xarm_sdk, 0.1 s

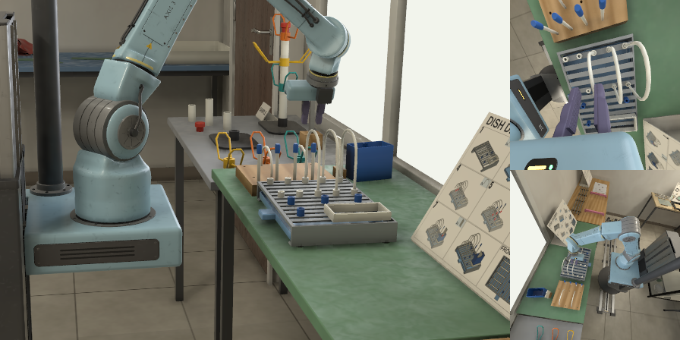R 523 168 181, 0 32 -95, 100 -3 -1, 21. Base. Camera -33 -1624 538, 22 94 -25, 97 -22 2
arm.set_servo_cartesian([522.5, 168.5, 181.1, -179.3, -18.7, 88.2])
arm.set_gripper_position(248)
base.move(0.0, 0.0, 0.0)

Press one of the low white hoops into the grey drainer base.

arm.set_servo_cartesian([527.6, 194.8, 195.0, -179.2, -19.4, 88.6])
base.move(0.0, -0.1, 0.0)
